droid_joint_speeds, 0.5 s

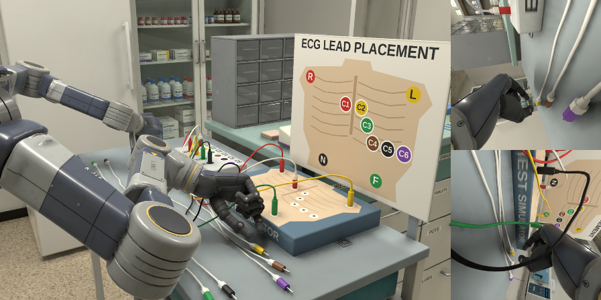R joints 46 63 -100 111 -3 -104 31, 498 -274 41, 14 -81 -58, 99 14 5, 4, tips 15 33 124, 15 61 125, 6 43 75, -10 40 66, -22 39 60. L joints 57 82 -110 101 12 -84 42, 534 404 37, 5 82 -58, -100 3 -5, 5, tips 15 -32 124, 15 -61 125, 7 -43 74, -10 -40 66, -21 -39 60. Torso joints 526. Base. Camera 108 -844 422, 48 82 -31, 86 -51 -1

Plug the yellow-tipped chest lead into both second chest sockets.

[-0.01, -0.04, -0.03, -0.05, -0.03, 0.02, 0.04, 0.95, 0.000, 0.000, 0.000, 0.000, 0.000, 0.000, 0.000, 0.000, 0.000, 0.000, 0.000, 0.000, 0.000, 0.000, 0.000, -0.03, -0.05, -0.03, -0.04, -0.05, -0.03, 0.03, 0.95, 0.000, 0.000, 0.000, 0.000, 0.000, 0.000, 0.000, 0.000, 0.000, 0.000, 0.000, 0.000, 0.000, 0.000, 0.000, 0.000, 0.000, 0.000, 0.000]
